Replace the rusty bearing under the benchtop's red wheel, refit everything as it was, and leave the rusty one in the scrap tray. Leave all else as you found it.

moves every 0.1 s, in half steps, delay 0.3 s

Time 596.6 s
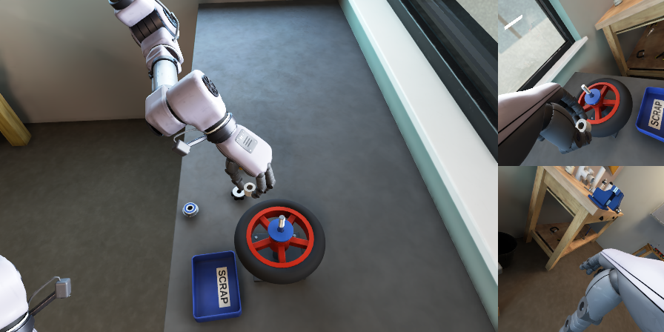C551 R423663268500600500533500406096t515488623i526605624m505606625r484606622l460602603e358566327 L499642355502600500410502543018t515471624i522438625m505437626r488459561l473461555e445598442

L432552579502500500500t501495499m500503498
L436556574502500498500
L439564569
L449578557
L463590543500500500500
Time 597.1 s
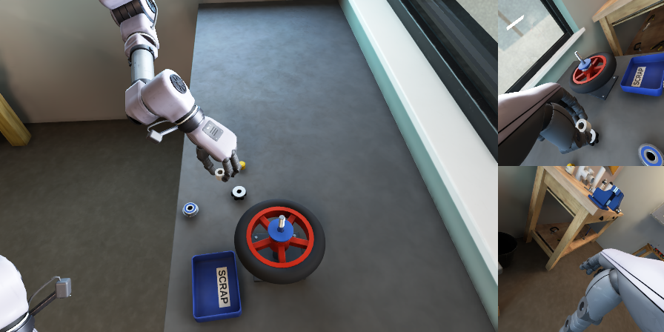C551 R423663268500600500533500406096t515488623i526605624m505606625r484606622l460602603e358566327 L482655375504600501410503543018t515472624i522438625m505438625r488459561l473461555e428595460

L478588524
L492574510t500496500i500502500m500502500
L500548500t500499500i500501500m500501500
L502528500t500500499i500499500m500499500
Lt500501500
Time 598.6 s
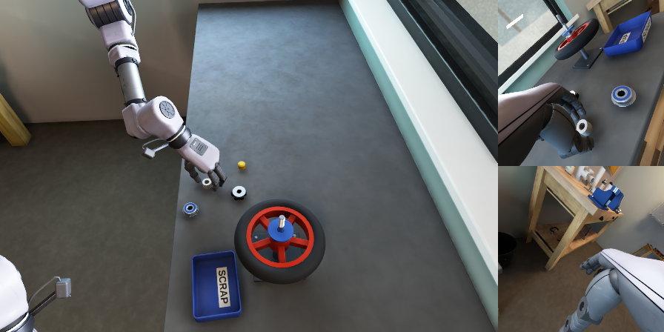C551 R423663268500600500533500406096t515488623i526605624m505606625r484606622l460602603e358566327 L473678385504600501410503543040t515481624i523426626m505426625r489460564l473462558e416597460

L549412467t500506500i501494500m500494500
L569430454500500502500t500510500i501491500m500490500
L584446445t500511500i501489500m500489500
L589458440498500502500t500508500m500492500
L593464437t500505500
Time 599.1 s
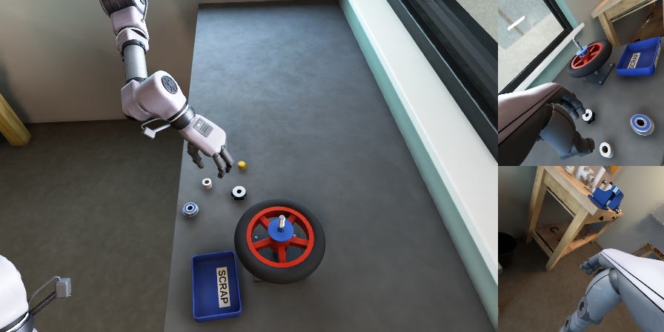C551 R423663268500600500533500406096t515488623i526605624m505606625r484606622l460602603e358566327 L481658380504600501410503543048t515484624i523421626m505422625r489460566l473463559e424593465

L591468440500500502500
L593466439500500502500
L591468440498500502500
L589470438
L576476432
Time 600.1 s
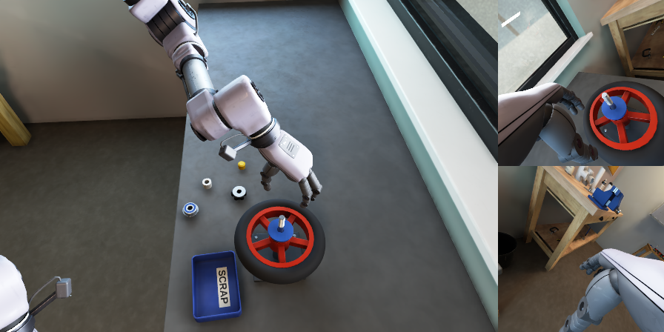C551 R424663268500600500533500406096t515488623i526605624m505606625r484606622l460602603e358566327 L523642345500600500410500543067t515495624i524412626m505412625r489460566l473463559e459594427

L479528463t500496500i500503500m500504500
L489528482t500493500i499506500m500507500
L495522493t500490500i499509500m500510500
Lt500489500i499510500m500511500
Lt500490500i499511500m500511500
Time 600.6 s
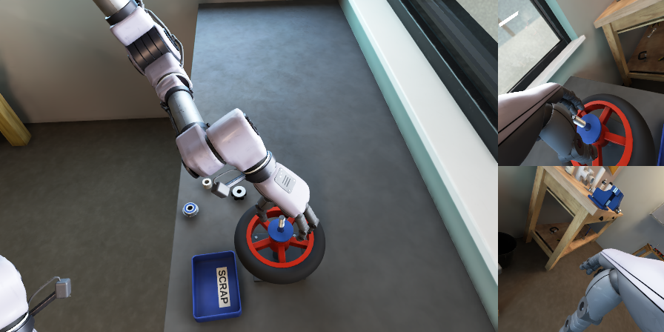C551 R423663268500600500533500406096t515488623i526605624m505606625r484606622l460602603e358566327 L519648333499600500410500543061t515491625i524415626m505416625r489460566l473463559e451599412

Lt500502500i499511500m500501500
Lt501498499i500501499m500501499r500500499
Lt501496499r500500497l500500498
Li500499499
L500492500t500494500i500502500m500502500r500500497l500500497
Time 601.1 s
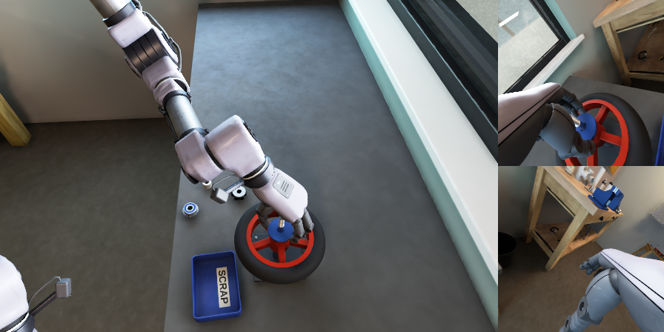C551 R424663268500600500533500406096t515488623i526605624m505606625r484606622l460602603e358566327 L519649332500600499410500543048t514487625i523425626m505424626r489460566l473463559e450599412

L502480500r500499498
L502470500r500499498l500499498
L500464500
L500460500
L500460500
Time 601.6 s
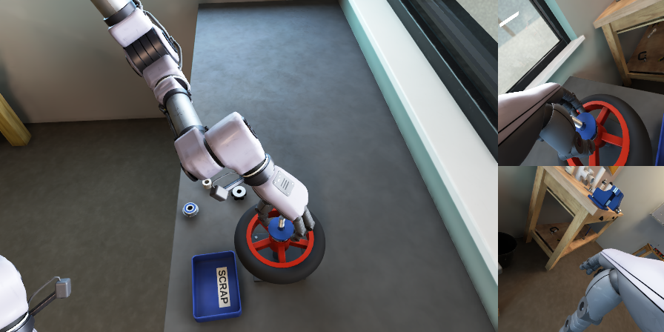C551 R423663268500600500533500406096t515488623i526605624m505606625r484606622l460602603e358566327 L519647333499600499410500543047t515485624i523423626m505423625r489459562l473463556e451599412

L500460500
L500456500
L498454502
L495458507
L480474524
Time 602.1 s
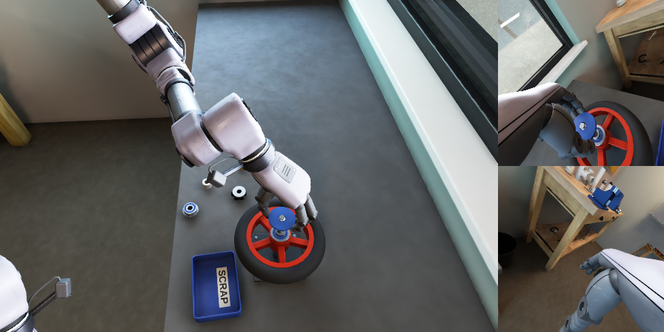C551 R423663268500600500533500406096t515488623i526605624m505606625r484606622l460602603e358566327 L518637333500600499410500543047t515485625i523423626m505423625r489459561l473462555e454597414

L461496547
L444518566
L436530574
L432534577
L434536576
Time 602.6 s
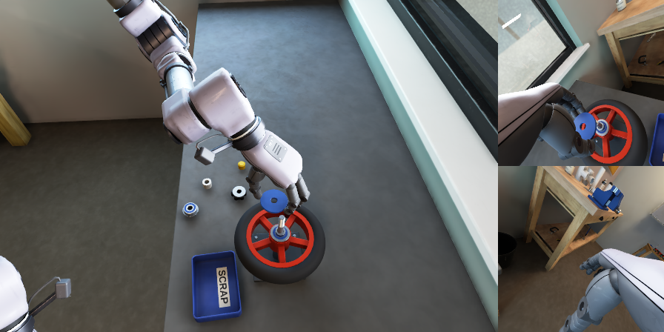C551 R423663268500600500533500406096t515488623i526605624m505606625r484606622l460602603e358566327 L511631341500600499410500543047t515485625i523423626m505423625r489459561l473462555e455596426

L436536576
L436536576
L434536578
L432538579
L436540574
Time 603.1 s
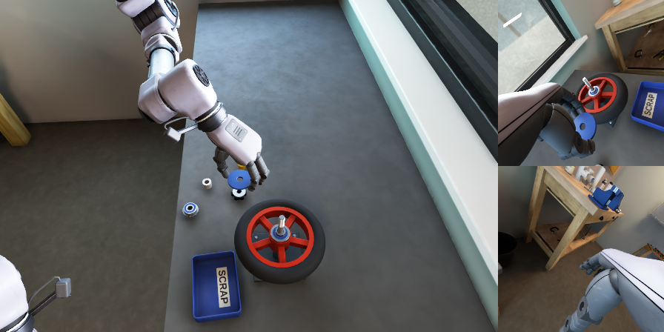C551 R423663268500600500533500406096t515488623i526605624m505606625r484606622l460602603e358566327 L494640361500600499410500543047t515485625i523423626m505423625r489459561l473462555e446595450

L436544574
L444556566
L455568554
L468568536
L483550517
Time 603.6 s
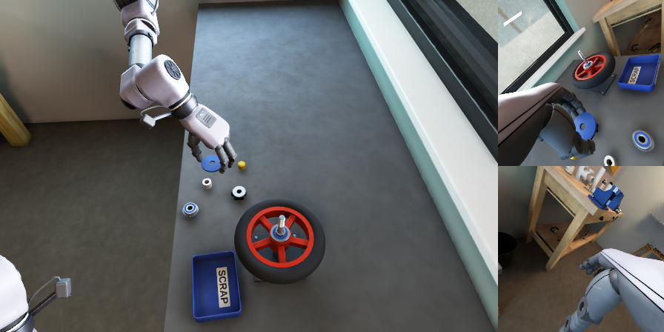C551 R423663268500600500533500406096t515488623i526605624m505606625r484606622l460602603e358566327 L479650378500600499410500543047t515485625i523423626m505423625r489459561l473462555e433591465

L497530505
L502512500
L502504500
hold
L500500500
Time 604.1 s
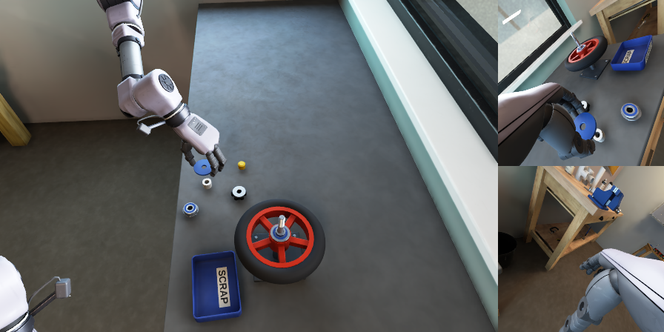C551 R423663268500600500533500406096t515488623i526605624m505606625r484606622l460602603e358566327 L474663385500600499410500543047t515485625i523423626m505423625r489459561l473462555e421591468

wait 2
L500510500502500500500
L500526498502500498500
L497548496504500497500
L498566498504500497500t500496499m500503499
L500558498t500498500i500501500m500501500
L500540500t500500501i500499500m500499500
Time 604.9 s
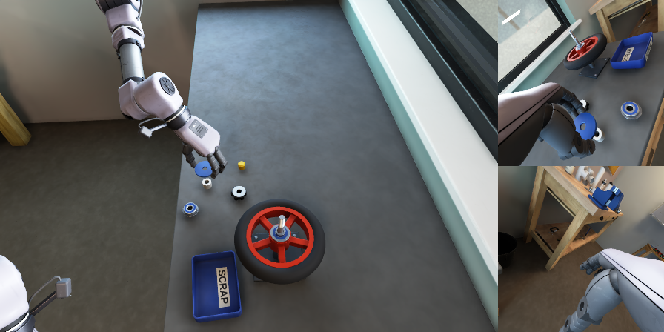C551 R423663268500600500533500406096t515488623i526605624m505606625r484606622l460602603e358566327 L474665385500600500410500543047t515485625i523423626m505423625r489459561l473462555e420592467

L500516500t500501500
L500506500i500499500m500499500
Lt500501500i500499500m500499500
Lt500502500i500498500m500498500
Lt500505500i501494500m500494500r500500501
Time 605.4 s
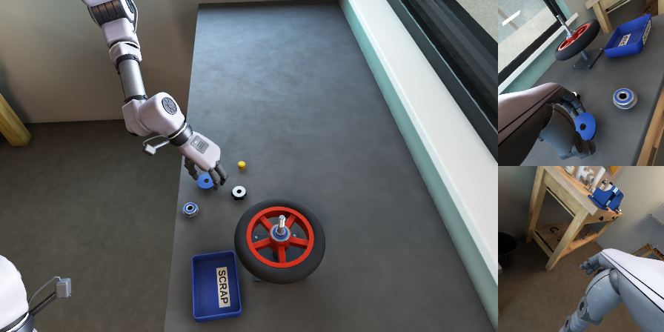C551 R423663268500600500533500406096t515488623i526605624m505606625r484606622l460602603e358566327 L474677384501600502410501543049t515486625i523422626m505422626r489459561l473462555e417596461

Lt500507500i501491500m500491500r500501503l500500502
Lm500492500r500501504l500501503
Ll500501503
L500496500r500500502
L500482500l500500501
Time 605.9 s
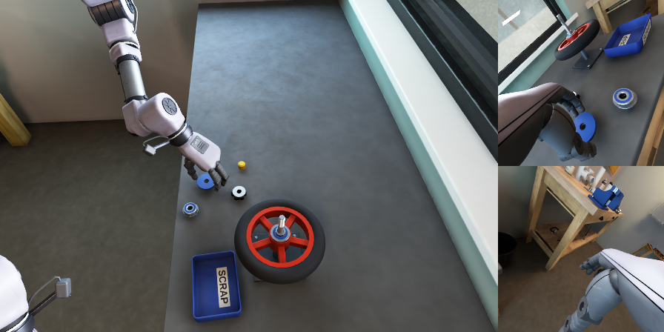C551 R423663268500600500533500406096t515488623i526605624m505606625r484606622l460602603e358566327 L474677384501600502410501543063t514492625i524414626m505414626r489460563l473462556e417596461

L502462500t501500500r500500501l500500501
L509438492500498500500
L519424479498494500500i500501500m500502500
L537424457494492503500i500500499m500501500
L554430438490488504500t500489500i500505500m500506499r500500499l500500499
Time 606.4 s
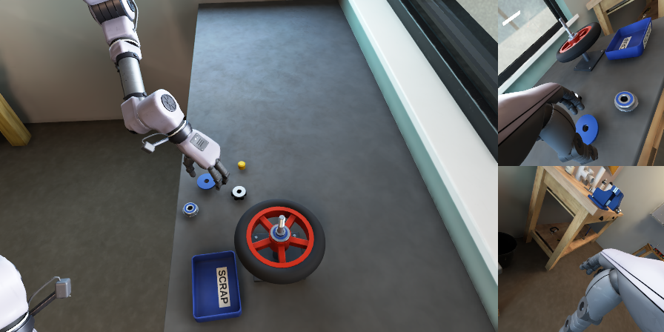C551 R423663268500600500533500406096t515488623i526605624m505606625r484606622l460602603e358566327 L474672384501600502410501543067t515494625i524412626m505412626r489460566l473463559e418595464

L565438428489486504500t500499500i500501500m500502500r500500501l500500501
L566444426489484504500t500498500i500503501m500502500r500500501l500500501
L568448425489484504500t500503499i500499500m500499500
L568448425489484504500m500499500
L568448423489484504500t500501500r500500499l500500499
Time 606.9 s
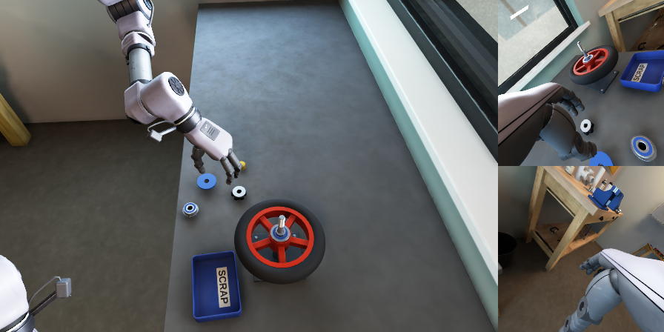C551 R423663268500600500533500406096t515488623i526605624m505606625r484606622l460602603e358566327 L484655373499600496406501535058t515489625i524415625m505416625r489460566l473463559e431595459

L568448423488484502500
L566448424488486502500
L566450426488486502500
L567454428488484502500
L561464433490484500500
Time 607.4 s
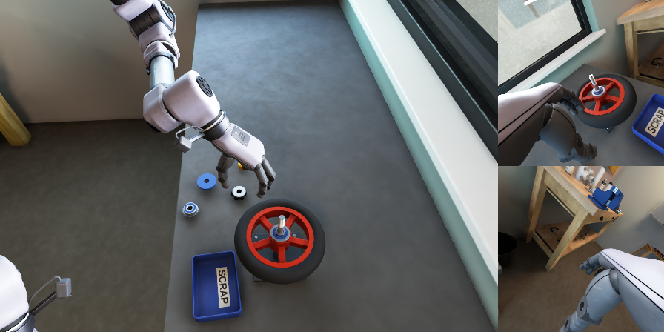C551 R423663268500600500533500406096t515488623i526605624m505606625r484606622l460602603e358566327 L501642353497599485402500522062t515492624i524414625m505415625r489460566l473463559e447597442

L544486448492488499500
L527514467494494501500
L512550486
L504574497
L498588500
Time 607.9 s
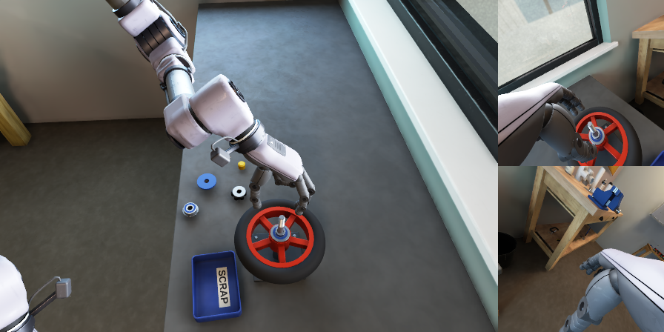C551 R424663268500600500533500406096t515488623i526605624m505606625r484606622l460602603e358566327 L517632335498597475400500509062t515492625i524414625m505415625r489460566l473463559e454597421

L498586502t500498500i500502500m500502500
L500564500t500495500i499506500m500506500
L500540500t500492500i499509500m500509500
L500518500t500490500i499510500m500510500
Lt500490500i499510500m500511500
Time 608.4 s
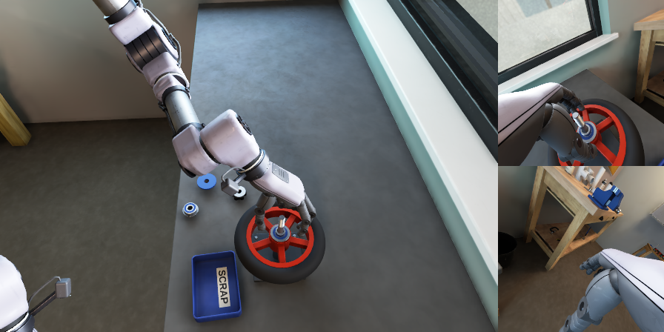C551 R423663268500600500533500406096t515488623i526605624m505606625r484606622l460602603e358566327 L519651333497597474400499508060t515491625i524415625m505416625r489460566l473463559e449600415

L500500500t500490500i499511500m500511500
Lt500500499i500501500m500501500
Lt501480496i499508498m500508497r500500499l500500499
Lt504462487i499516495m500516493r500500497l500500497
Lt505453481i498522493m500522490
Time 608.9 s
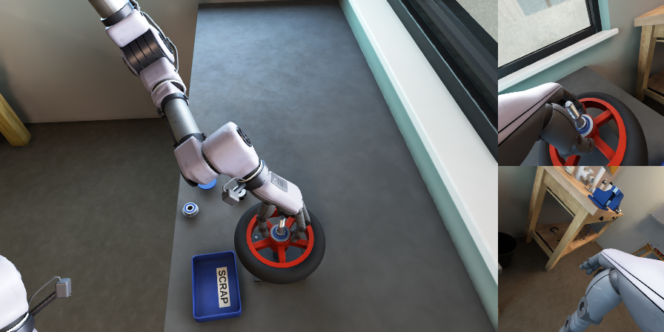C551 R423663268500600500533500406096t515488623i526605624m505606625r484606622l460602603e358566327 L519655333497597474400500508041t515483625i523427626m505427626r489460566l473463559e448600415

Li498522493r500500497l500500497
L500498500t505453480i498525492m500524490r500500497l500500498
L500492500l500500498
L500486500t506454480m500525490r500500497l500499498
L502478500
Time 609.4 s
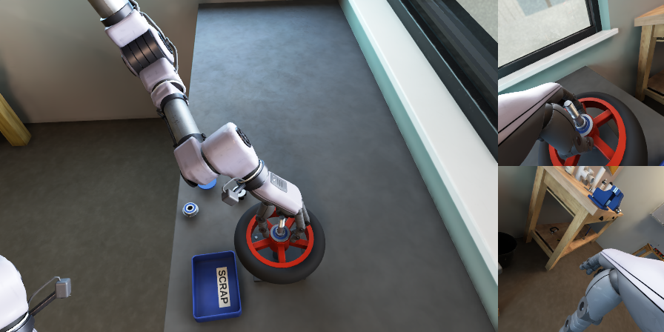C551 R423663268500600500533500406096t515488623i526605624m505606625r484606622l460602603e358566327 L518655333497597474400499508038t514480624i523427625m505427625r489460562l473463556e448601415

L502472500500500498500r500499497l500499498
L502470500
L502472500
L502482500t507454480r500499499l500499499
L502492500
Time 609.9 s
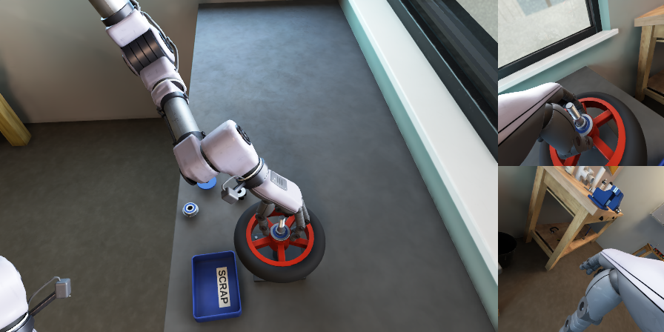C551 R423663268500600500533500406096t515488623i526605624m505606625r484606622l460602603e358566327 L518652333497597474400499508038t514480624i523427625m505426626r488459558l473462553e448600416

L502494500
Lr500499499l500499499
L502494500
L500486500
L500474500
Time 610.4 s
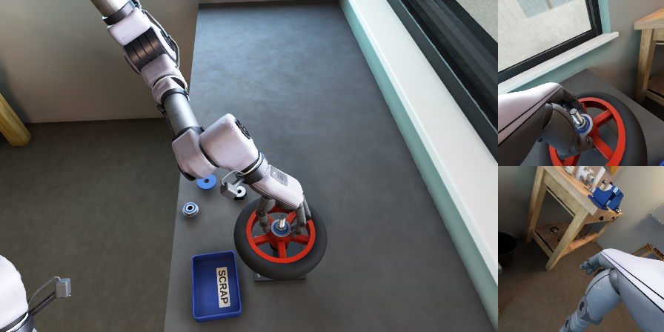C551 R423663268500600500533500406096t515488623i526605624m505606625r484606622l460602603e358566327 L518649333498597474400500508038t514480624i523427625m505427626r488458557l472461552e449600416

L502460502
L502452500
L502446500
L500446500
L500444500
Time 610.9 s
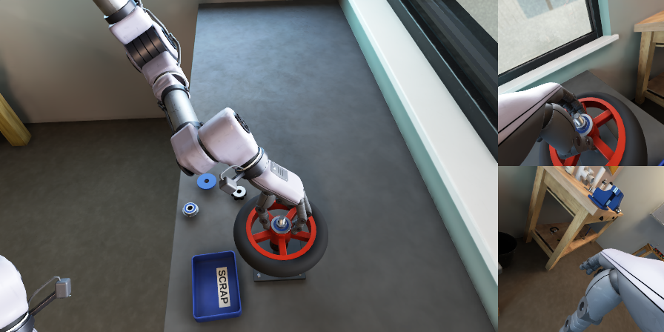C551 R423663268500600500533500406096t515488623i526605624m505606625r484606622l460602603e358566327 L518645333498597474400500508038t514480624i523427625m505427626r488457556l472460551e450599417

L502442500t508454480m500526489
L502434500
L502432502
L503442504
L504458510500498500500
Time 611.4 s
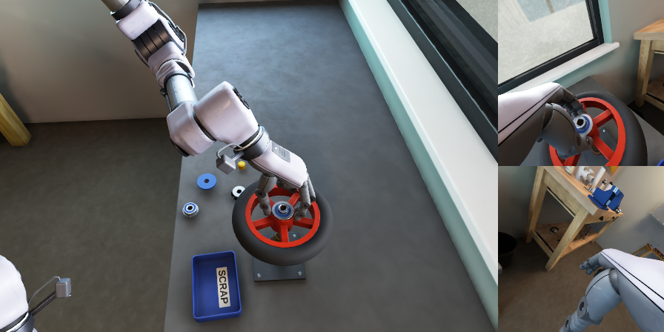C551 R423663268500600500533500406096t515488623i526605624m505606625r484606622l460602603e358566327 L518630333498597474400500508038t515480624i523427625m505427626r488457556l472460551e456596420

L509478529500492500500
L517496552500488500500
L525514575500484502500
L529522588500480500500
L533528596500478500500
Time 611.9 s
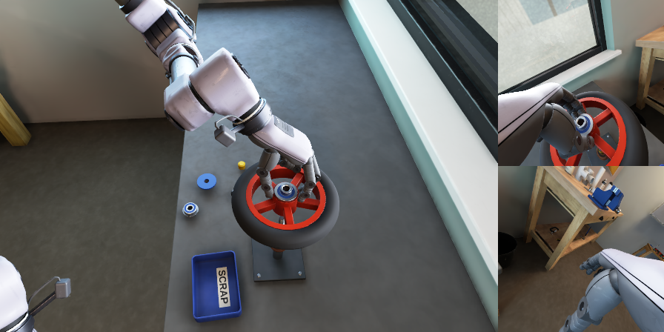C551 R423663268500600500533500406096t515488623i526605624m505606625r484606622l460602603e358566327 L520619337499597474400500504038t516480624i523427625m505427626r488457556l472460551e463592426

L533530600500478500500
L533530600500478500500
L533532600500478500500
L533542598500478502500
L530552590500480502500
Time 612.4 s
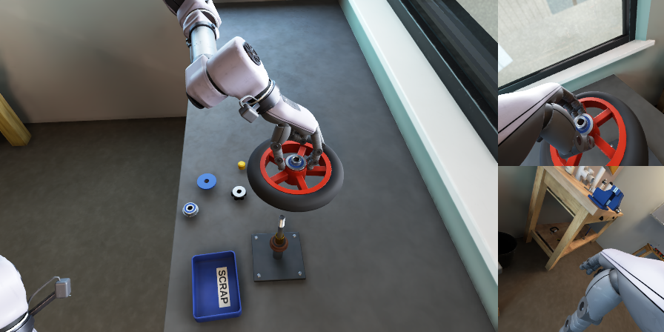C551 R423663268500600500533500406096t515488623i526605624m505606625r484606622l460602603e358566327 L527625358503596474401500488038t516480624i523427625m505427626r488457556l472460551e471579446

L525570573500484500500
L518588556502488500500
L510602537502492500500
L506606523500494500500
L504602511
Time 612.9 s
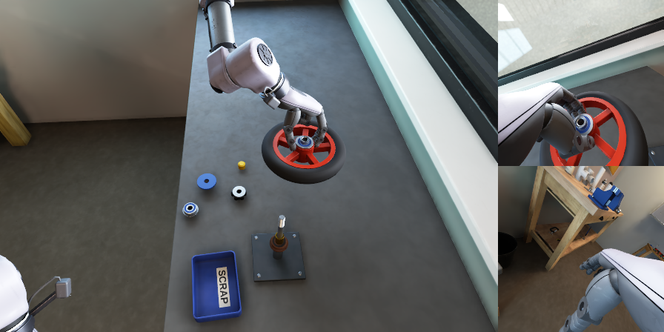C551 R424663269500600500533500406096t515488623i526605624m505606625r484606622l460602603e358566327 L535641383507596475404499470038t516480624i523427625m505427626r488457556l472460551e472569458

L501590504t505454480m500525489
L500572500
L499552496t503466489i499518495m500518493
L501532496t501490498i500505499m500506498
L499516496t501500500i500499500m500500501
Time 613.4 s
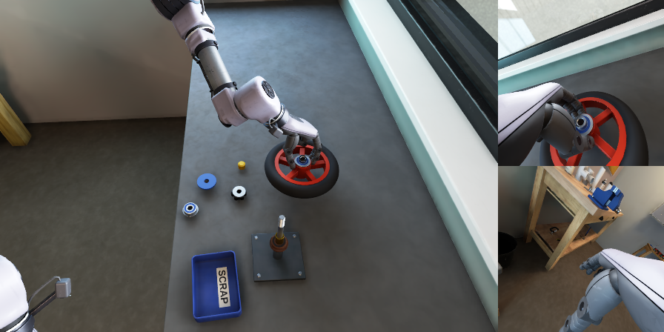C551 R423663268500600500533500406096t515488623i526605624m505606625r484606622l460602603e358566327 L537666388508597475406499467038t516480624i523427625m505427626r488457556l472460551e458589448

L500504498t501500500m500499500
Lt501500500i500499500m500499500
Lt500499500i500499500
Lt500502500i500497500m500497500
Lt500505500i501493500m500493500r500501503l500501503
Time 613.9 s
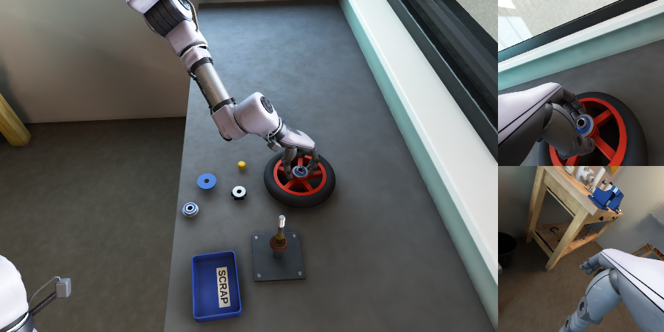C551 R423663268500600500533500406096t515488623i526605624m505606625r484606622l460602603e358566327 L537672387508597475406499467043t516484625i523425626m505425626r488457556l472460551e456592444

Lt499508499i501488499m500491499r500501505l501502505
Lt499508499i501486499m500490499r500501505l501502506
Lt499506500i501492500r500501506l500501505
Lt500502500i500499500m500497500r500501505l500501504
L500492500i500503500r500501504
L500478500i500503500l500500501
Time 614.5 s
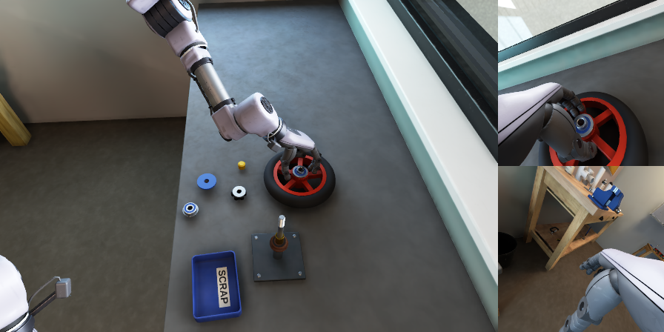C551 R423663268500600500533500406096t515488623i526605624m505606625r484606622l460602603e358566327 L536673387508597475406499467064t515492624i524411625m505415625r488459561l473462556e456592444

L502460500
L501444494500504500500
L494440479500514500500t500495500i500504500m500503500
L489450459500526500500t500492500i499508500m500507500
L487466445498532500500t500489500i499510500m500510500
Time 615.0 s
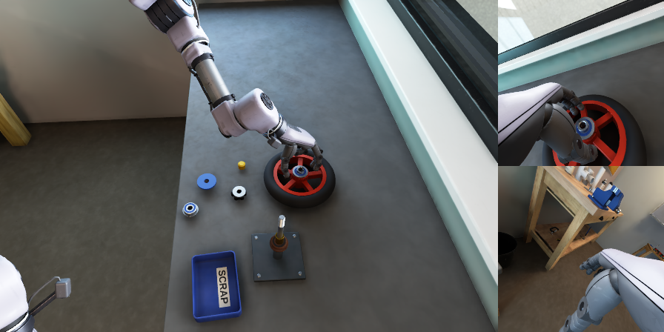C551 R423663268500600500533500406096t515488623i526605624m505606625r484606622l460602603e358566327 L537667387508597475406499467065t515493624i524413625m505413625r489460566l473462559e459588449

L485476438498536500500t500489500i499511500m500511500
L485484438498538500500t500497500i500505500m500505500
L486488440498536500500t500498500i500504500m500505500
L486490440498536500500t500502500i500499500m500501500
L486488440498536498500t500497500i500502500m500502500r500500499l500500499
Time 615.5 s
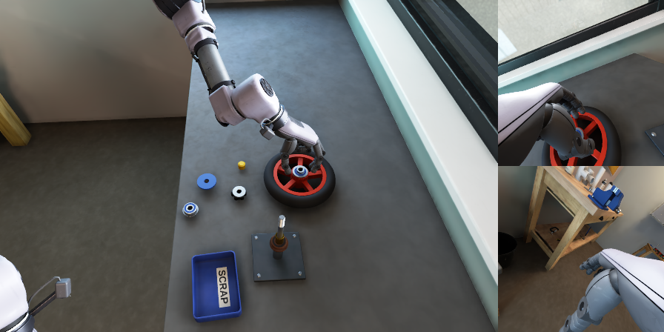C551 R423663268500600500533500406096t515488623i526605624m505606625r484606622l460602603e358566327 L533657375502596473400500491040t515481624i523426625m505425625r489460566l473462559e462585450

L485490436498538498500t500500501i500501500m500501500r500500501l500500501
L483490434498536500500i500499500l500500501
L480492430498534502500t500496499i500502500m500503499r500500499l500500499
L477494427498530500500t500498499i500501500m500501500r500501500l500500499
L474500429498520500500i500501500r500501500l500501500
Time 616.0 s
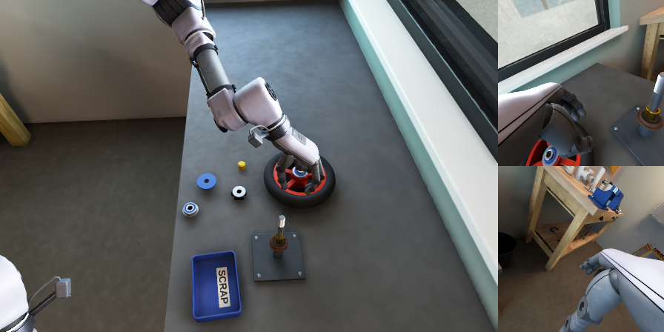C551 R423663268500600500533500406096t515488623i526605624m505606625r484606622l460602603e358566327 L529654359494596473403500524038t515480625i523428625m505427625r489460566l473462559e462588443

L472506430498512500500r500500501l500500501
L470510434500506500500m500499500
L474512442
L478514457t500498500i500503500m500503500
L487518474t500494500i499506500m500507500
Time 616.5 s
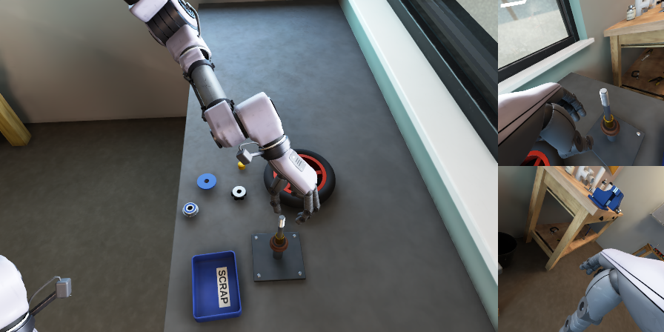C551 R423663268500600500533500406096t515488623i526605624m505606625r484606622l460602603e358566327 L522654341487595473410500543035t515479624i523428625m505429625r489460566l473463559e457595428

L494516491t500491500i499509500m500510500
L500508498t500490500i499510500m500511500
Lt500491500m500505500
Lt500493500i500505500m500505500
Lt500501500i500501500m500501500
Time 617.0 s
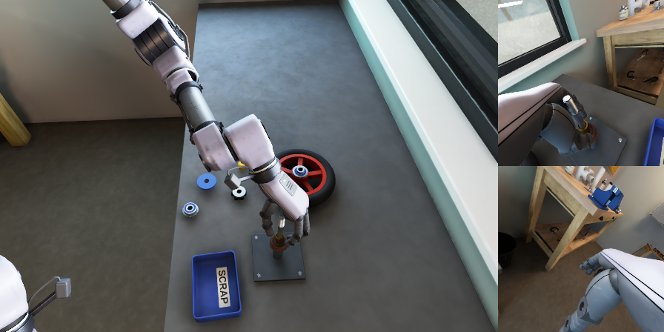C551 R423663268500600500533500406096t515488623i526605624m505606625r484606622l460602603e358566327 L519657333487596474410500543021t515472624i522436625m505436625r489460566l473462560e453598421

Lt501497498i500502499m500504498r500500498l500500499
Lt501493497i500503498r500500497l500500497
L500494500r500500497
L500480500t500492498i500504499m500504499r500500497l500500497
L500466500r500500497l500500498
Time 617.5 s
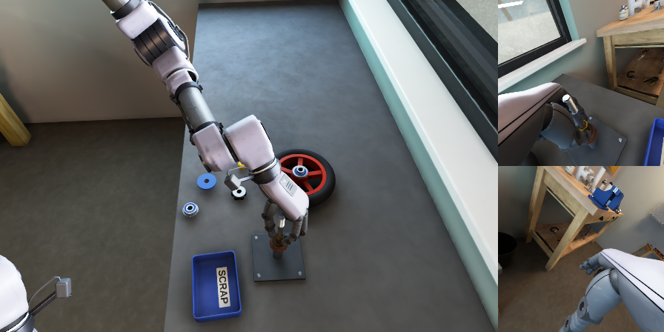C551 R423663268500600500533500406096t515488623i526605624m505606625r484606622l460602603e358566327 L519658333488596474410500543013t515469624i522440625m505441625r489460565l473462559e453598421

L500454500r500500497l500500498
L500450500r500500497l500500498
L500450500
L502450500r500499497l500499498
L500450500
